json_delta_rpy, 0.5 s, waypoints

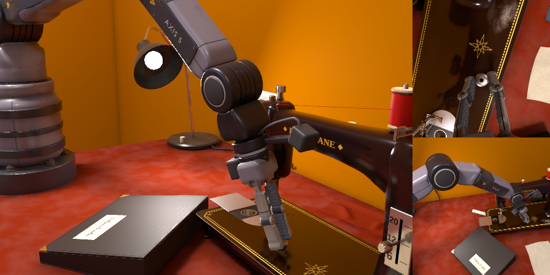R 599 223 826, 29 19 -94, 51 -86 -2, 20. Camera 1009 -119 1093, -84 48 -26, 50 87 0

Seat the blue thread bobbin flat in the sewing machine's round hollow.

{"arm": {"position": {"x": -96.6, "y": -20.1, "z": 11.7}, "rotation": {"roll": 0.0, "pitch": 3.8, "yaw": -18.1}, "grip": 0.15}}
